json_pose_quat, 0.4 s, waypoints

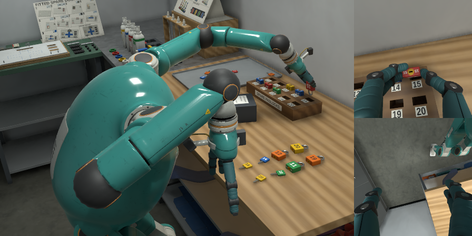R 202 -464 254, 0 0 -100, 0 100 0, 126, tips 0 -75 146, 12 74 147, -12 74 147. L 742 302 129, 62 15 -77, 6 -99 -14, 28, tips 0 23 145, 12 -18 145, -12 -27 147. Base. Camera 25 -1228 818, 10 89 -45, 99 -15 -8
{"right": {"position": [0.202, -0.464, 0.254], "rotation": [0.000, 0.000, -1.000, 0.000], "gripper": 0.126, "thumb": [0.000, -0.075, 0.146], "index": [0.012, 0.074, 0.147], "middle": [-0.012, 0.074, 0.147]}, "left": {"position": [0.742, 0.302, 0.129], "rotation": [0.077, -0.942, -0.004, -0.328], "gripper": 0.028, "thumb": [0.000, 0.023, 0.145], "index": [0.012, -0.018, 0.145], "middle": [-0.012, -0.027, 0.147]}, "base": [0.000, 0.000, 0.000]}

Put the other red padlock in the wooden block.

{"left": {"position": [0.740, 0.299, 0.107], "rotation": [0.095, -0.944, -0.015, -0.314], "gripper": 0.013, "thumb": [0.000, 0.017, 0.143], "middle": [-0.012, -0.017, 0.145]}}
